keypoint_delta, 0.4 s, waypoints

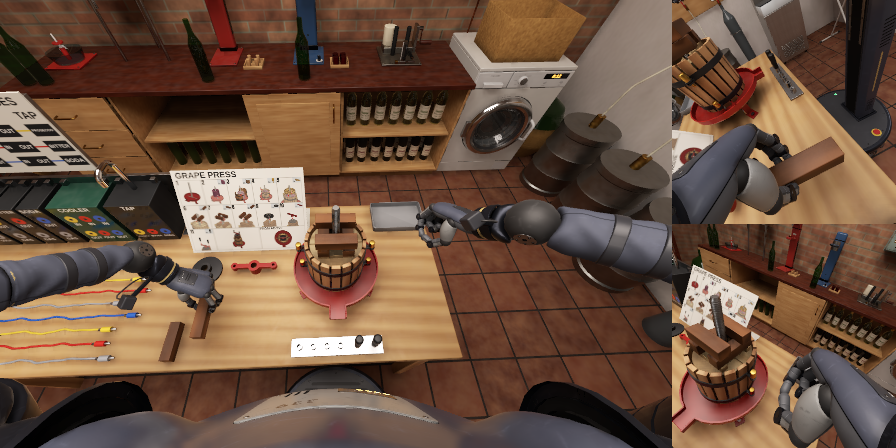R 198 508 315, -38 92 -10, -26 0 97, 0, tips 18 39 106, 20 51 107, 6 44 68, -10 41 61, -21 40 55. L -368 720 221, -9 97 -21, -100 -9 -2, 25, tips 15 -26 124, 24 -66 126, 6 -66 125, -10 -40 58, -21 -40 53. Base. Head 0 55. Camera 831, 0 82 57, 100 0 0

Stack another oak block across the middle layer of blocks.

R500500500502500496499500504t500501500i500498499m500500500r500500500l500500500 L566439547516501498487498498t501482495i499508498m500509497r499498498l500499498 B500500500
